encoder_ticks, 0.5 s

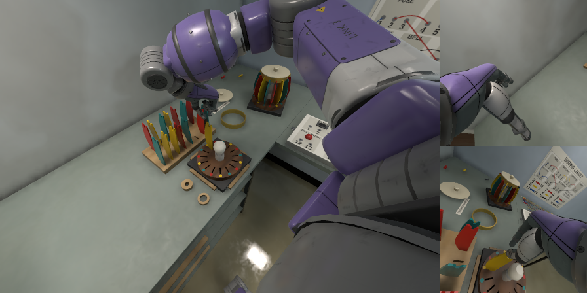R joints 122 41 -119 96 78 -106 151, 481 -307 199, -1 -8 -100, -16 -98 8, 0, tips 15 36 124, 17 57 126, 7 45 62, -10 44 55. L joints 101 65 -46 119 76 -100 45, 448 271 412, 0 0 -100, -100 0 0, 96, tips 15 12 123, 21 -106 124, 4 -106 125, -13 -107 122. Torso joints 486. Base. Head -41 49. Camera 115 -51 554, 49 -42 -76, -65 -76 0
3437,2517,698,3146,2936,839,3767,0,15,36,124,17,57,126,7,45,62,-10,44,55,3202,2791,1530,3398,2916,906,2561,96,15,12,123,21,-106,124,4,-106,125,-13,-107,122,486,0,0,2048,1585,2610

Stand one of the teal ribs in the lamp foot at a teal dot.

3442,2472,669,2937,2861,943,3513,3,15,34,125,16,59,125,7,44,71,-10,41,64,3198,2793,1528,3398,2915,909,2561,96,15,12,123,21,-106,124,4,-106,125,-13,-107,122,487,0,0,2048,1585,2610
